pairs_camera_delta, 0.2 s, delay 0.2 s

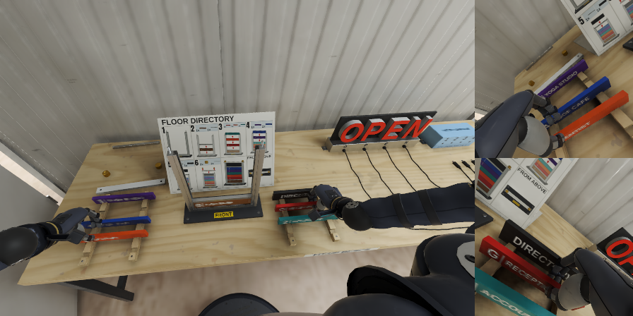R 279 167 723, -1 55 84, -9 -84 54, 6, tips 15 37 124, 24 58 125, 7 58 125, -9 34 65, -21 41 52. L -446 226 615, 0 66 76, 9 75 -65, 22, tips 15 -28 125, 24 -65 125, 6 -66 125, -10 -40 66, -21 -39 59. Base. Head -17 49. Camera 699, 0 -66 -76

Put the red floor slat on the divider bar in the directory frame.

R: position x=+0 y=-8 z=-9 grip=-6 thumb thumb_x=+4 thumb_y=+34 thumb_z=-17 index index_x=-3 index_y=-16 index_z=-8 middle middle_x=-2 middle_y=-16 middle_z=-9 ring ring_x=+0 ring_y=+0 ring_z=+1 little little_x=+0 little_y=+0 little_z=+1 | L: position x=+0 y=+0 z=+0 grip=+1 thumb thumb_x=+0 thumb_y=+0 thumb_z=+0 index index_x=+0 index_y=+0 index_z=+0 middle middle_x=+0 middle_y=+0 middle_z=+0 ring ring_x=+0 ring_y=+0 ring_z=+0 little little_x=+1 little_y=+0 little_z=+0 | base forward=+0 left=+0 turn_left=+0.0
